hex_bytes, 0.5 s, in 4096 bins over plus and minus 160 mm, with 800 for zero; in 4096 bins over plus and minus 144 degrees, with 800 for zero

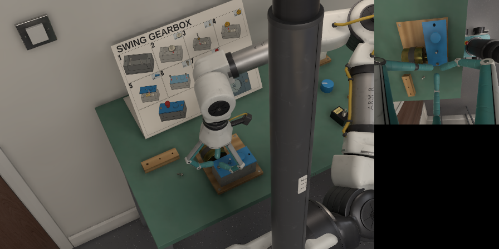R 10 982 608, 0 100 1, -16 1 -99, 17, tips 0 -15 168, 13 7 168, -13 7 168. Base. Camera 1055, -6 79 61, 100 7 0

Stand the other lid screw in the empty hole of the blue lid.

7367ED81E8057FC55CE67800800800800800800800800800800800800
